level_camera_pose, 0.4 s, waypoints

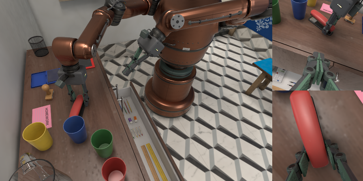R -240 603 476, 0 99 -11, -100 0 1, 37. L -27 475 546, -63 71 -32, -46 0 89, 0. Camera 1427, 2 74 67, 100 -3 0
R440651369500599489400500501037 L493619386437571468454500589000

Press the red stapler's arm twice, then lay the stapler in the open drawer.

R440649369500599489400500501000
